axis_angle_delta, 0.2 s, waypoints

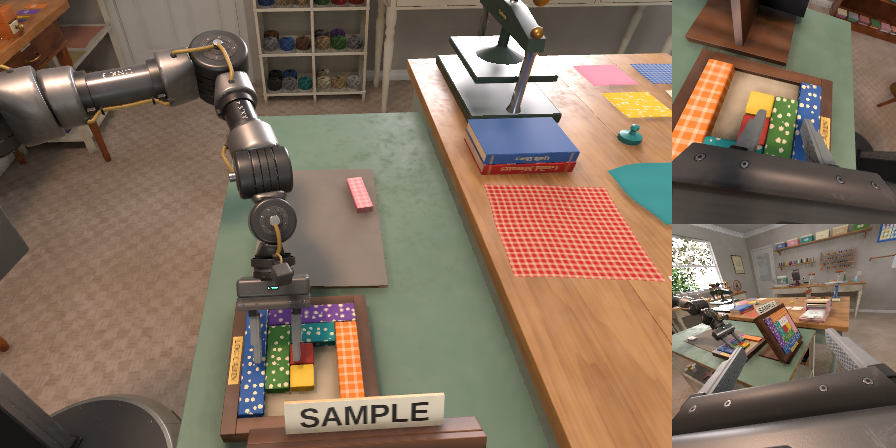R 429 -382 292, 76 65 -7, 65 -75 12, 110. L 555 116 59, 16 -67 -72, -97 -24 0, 49. Base. Camera 708 -221 681, -13 71 -69, 98 17 0

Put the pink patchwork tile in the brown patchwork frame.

right position: 0.0 0.0 0.0
left position: 2.2 10.5 4.0; rotation: -0.36 -0.89 0.30 0.1
base: 0.1 0.0 0.0
